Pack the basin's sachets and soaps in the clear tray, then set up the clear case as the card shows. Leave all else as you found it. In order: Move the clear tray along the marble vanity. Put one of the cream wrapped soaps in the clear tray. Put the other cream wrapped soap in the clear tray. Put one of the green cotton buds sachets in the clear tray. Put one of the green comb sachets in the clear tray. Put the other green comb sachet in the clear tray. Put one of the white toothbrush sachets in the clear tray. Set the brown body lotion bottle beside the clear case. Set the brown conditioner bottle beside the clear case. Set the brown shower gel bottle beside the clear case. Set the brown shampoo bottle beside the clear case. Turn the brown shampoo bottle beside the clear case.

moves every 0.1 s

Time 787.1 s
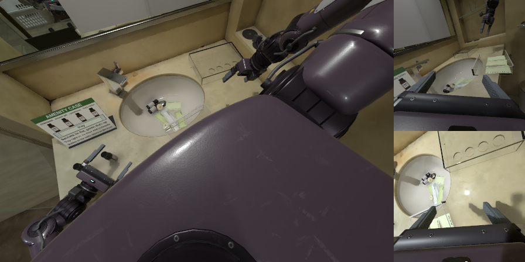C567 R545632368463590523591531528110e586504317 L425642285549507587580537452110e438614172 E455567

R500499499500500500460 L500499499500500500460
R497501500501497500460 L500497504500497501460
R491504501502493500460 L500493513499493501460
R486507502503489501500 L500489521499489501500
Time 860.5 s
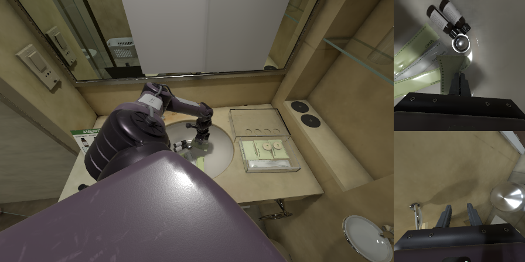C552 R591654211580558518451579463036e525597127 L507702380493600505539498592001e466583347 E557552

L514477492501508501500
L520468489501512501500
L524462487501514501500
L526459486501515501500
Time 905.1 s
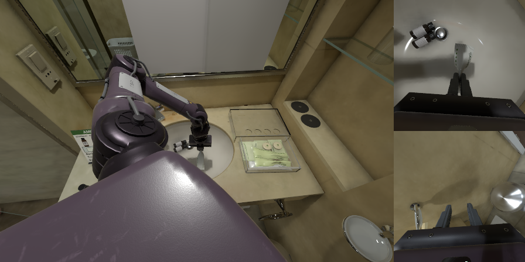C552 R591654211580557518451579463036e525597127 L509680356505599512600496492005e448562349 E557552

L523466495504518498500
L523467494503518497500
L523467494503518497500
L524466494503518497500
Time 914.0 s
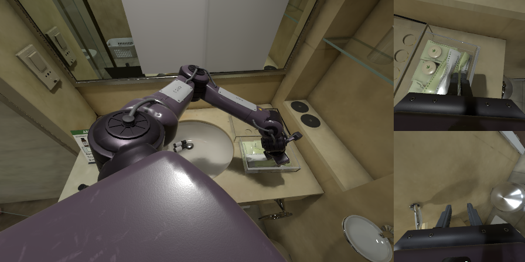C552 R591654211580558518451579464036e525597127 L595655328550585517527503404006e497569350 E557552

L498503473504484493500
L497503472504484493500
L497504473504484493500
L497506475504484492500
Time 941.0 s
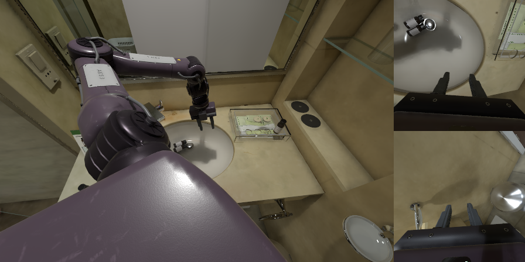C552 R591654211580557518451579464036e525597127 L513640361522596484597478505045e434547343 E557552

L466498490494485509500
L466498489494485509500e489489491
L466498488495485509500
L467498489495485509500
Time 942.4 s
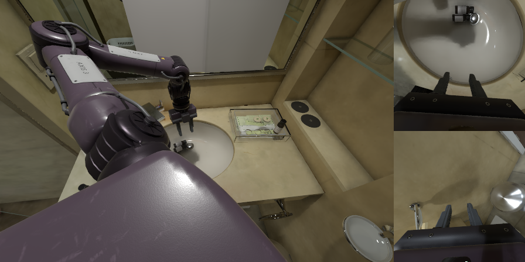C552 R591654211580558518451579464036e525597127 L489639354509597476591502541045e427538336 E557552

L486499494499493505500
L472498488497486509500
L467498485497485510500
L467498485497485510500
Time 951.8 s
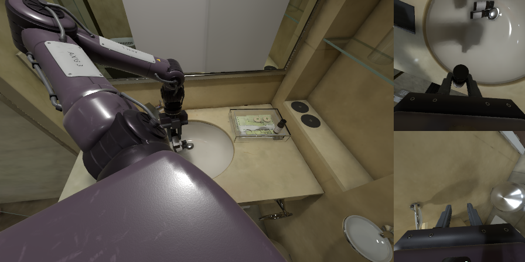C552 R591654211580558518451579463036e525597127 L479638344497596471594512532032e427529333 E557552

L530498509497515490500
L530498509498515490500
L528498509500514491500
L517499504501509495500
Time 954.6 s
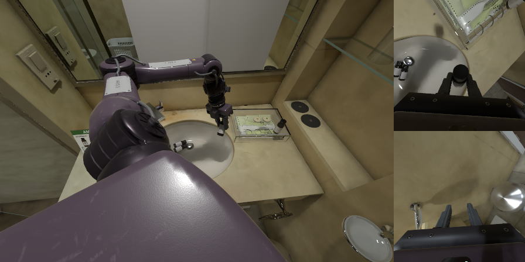C552 R591654211580558518451579464036e525597127 L535638362530594484568468434032e446563348 E557552

L529499505506515491500e515511504
L530499505506515491500e517512504
L530500505506515491500
L530500504507515491500
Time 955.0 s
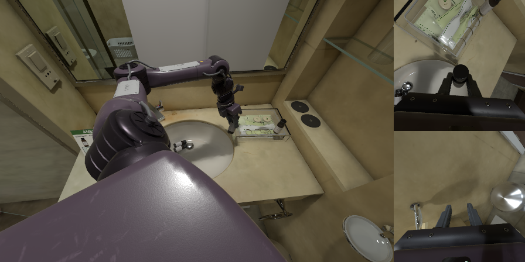C552 R591654211580558518451579463036e525597127 L548638365538591484545467417032e453568350 E557552

L530499504507515491500
L529499504506515491500
L529499503506515491500
L530499503506514491500
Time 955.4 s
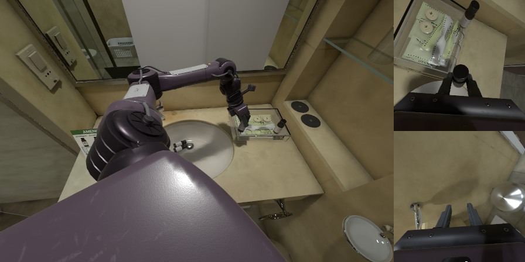C552 R591654211580558518451579464036e525597127 L562638367547587483520471406032e461572350 E557552

L530499502506514491500
L529500502506515491500
L529499503507515491500
L529499503507515491500
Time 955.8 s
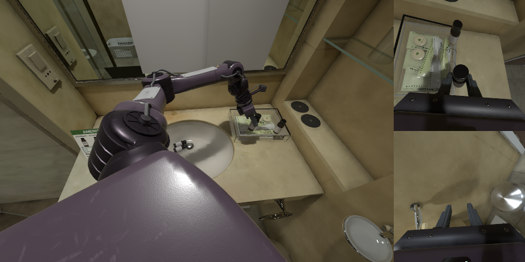C552 R591654211580558518451579464036e525597127 L575638369554581479494479402032e471576351 E557552

L529500501506515491500
L529501502506515491500
L529502502506515491500
L527503501506514492500
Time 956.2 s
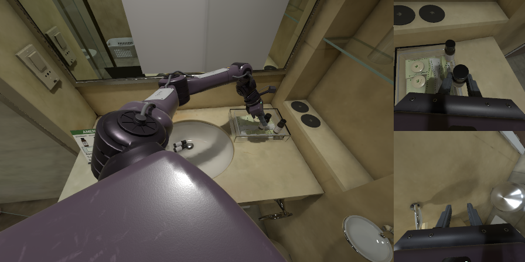C552 R591654211580558518451579464036e525597127 L588639370559576473469490406032e485576350 E557552

L523507501506512493500
L518510501504509494500
L511512500503506496500
L505512499502503498500
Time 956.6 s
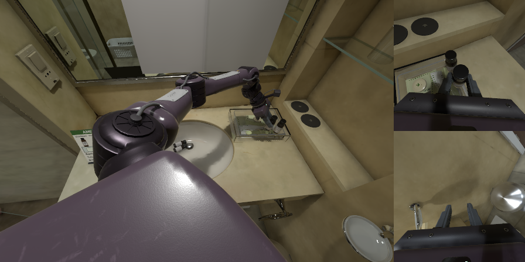C552 R590654211580558518451579464036e524597127 L597644371561572468455500411032e497575347 E557552

L501507499
hold
hold
hold
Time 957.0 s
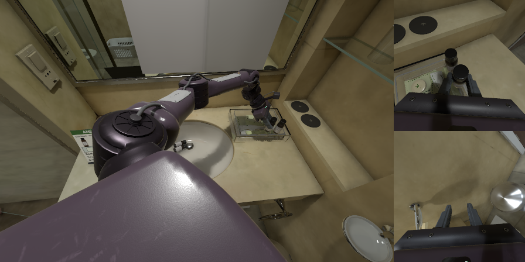C552 R590654211580558518451579464036e525597127 L597646371562572468454500411032e499576346 E557552

hold
hold
L499498498
L499498497
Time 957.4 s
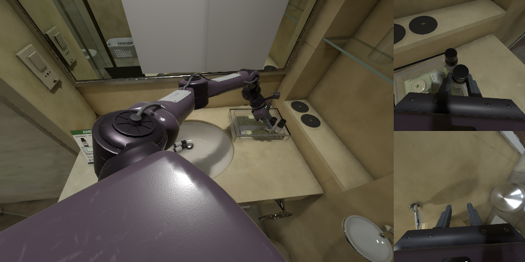C552 R590654211580558518451579464036e525597127 L597646371562572468454500411032e498576346 E557552

hold
hold
hold
L499501499
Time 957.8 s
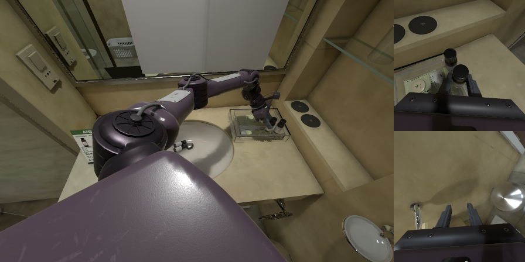C552 R590654211580558518451579464036e525597127 L597646371561572468454500411032e498576347 E557552

L499504499
L499505498
L499505498
L499505498
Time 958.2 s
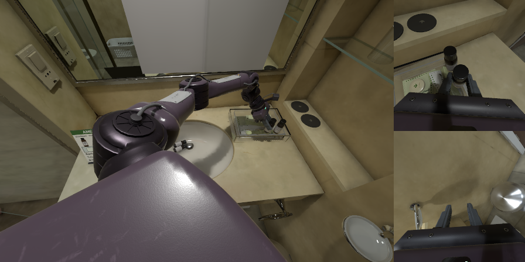C552 R590654211580558518451579464036e525597127 L597648371562572468454500411032e499577346 E557552

L499504498500501500510
L499502499500501500508
hold
hold
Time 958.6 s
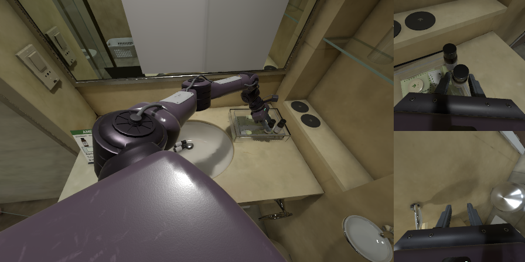C552 R590654211580558518451579464036e525597127 L597650371561572468453500412042e501577345 E557552

hold
hold
hold
hold
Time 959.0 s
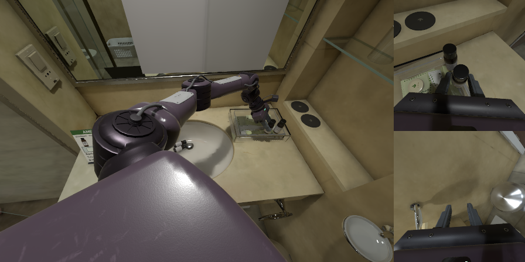C552 R590654211580558518451579464036e525597127 L597650371561572468453500412040e501577345 E557552

L489493504
L477488509500499500500
L466487511501497502500
L459490510501496505500
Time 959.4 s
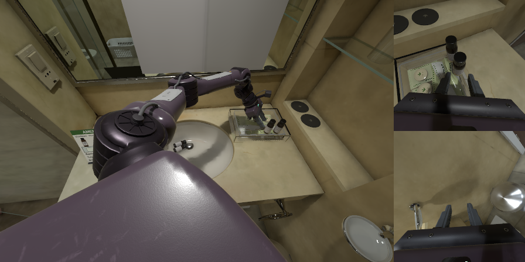C552 R590654211580558518451579464036e524596127 L588646374561573470455500411040e490576349 E557552

L454495507501494508500
L452501503502492511500
L451505501503490513500
L450507500503489514500
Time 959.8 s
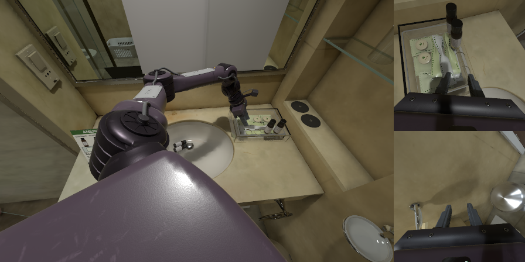C552 R591654211580557518451579464036e525597127 L565647377550585481469497405040e471574351 E557552

L451511499503489514500
L452515499503489514500
L454520499503489514500
L456525499503489515500
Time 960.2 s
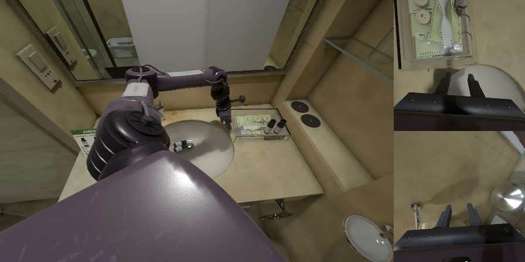C552 R591654211580557518451579464036e525597127 L546653377535593491485496401040e458570350 E557552

L457528499503489515500
L458529499503488514500
L458530498503488514500
L458530499503489514500
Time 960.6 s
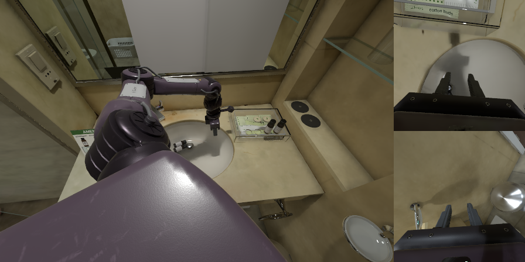C552 R591654211580558518451579464036e525597127 L525669377511599500505500400040e455571349 E557552

L457530499503489515500
L458529498503489515500
L459529498503489514500
L458529498504489514500
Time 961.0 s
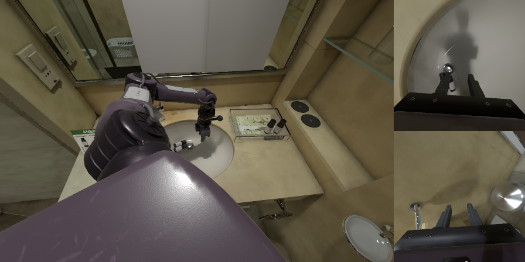C552 R591654211580558518451579464036e525597127 L508681377492600504520506402040e456575348 E557552

L458528498504489515500
L458528498503489515500
L458528497503489514500
L458527497503489514500
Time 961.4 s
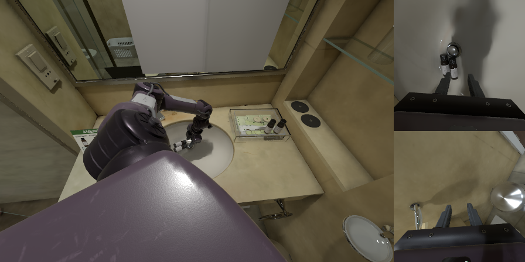C552 R591654211580558518451579463036e525597127 L487695376466594505536518408040e460582347 E557552

L460526498503489514500
L463525497503490513500
L468521497503492511500
L475515498503493508500
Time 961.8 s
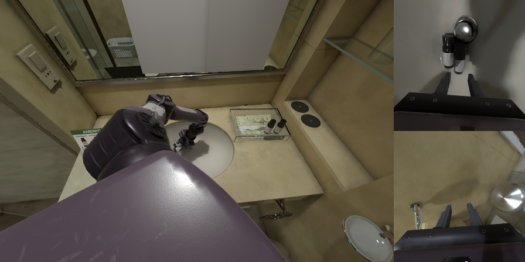C552 R591654211580558518451579463036e525597127 L472706376449586502544529415040e467591343 E557552

L486508498502496505500
hold
hold
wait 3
L500498500
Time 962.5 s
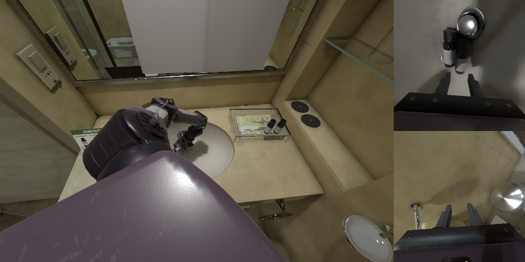C552 R591654211580558518451579463036e525597127 L469708375446584502545531416040e470594342 E557552

hold
L501499500
hold
L500499499
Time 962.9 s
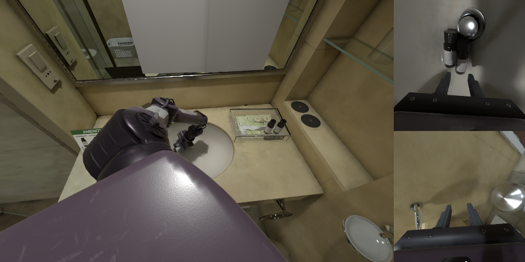C552 R591654211580558518451579464036e525597127 L470707376446584502545531416040e470594342 E557552

hold
L496502498
L491508496500499500500
L488513496
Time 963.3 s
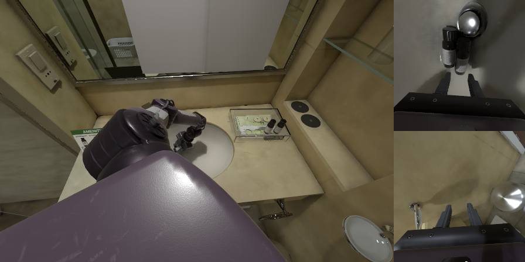C552 R591654211580558518451579464036e525597127 L467710375446584502546531417040e470594341 E557552

L488516497500499499500
L491515498
L495512500
L500508502
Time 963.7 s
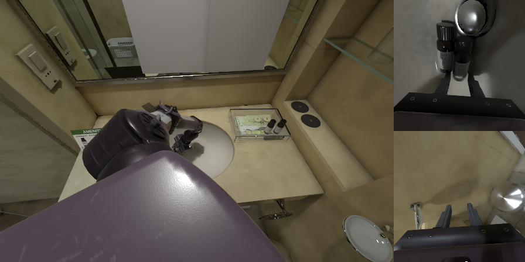C552 R591654211580558518451579464036e525597127 L464716375447585501547530417040e473599338 E557552

L504504504
L507502504
L509501504
L508500504
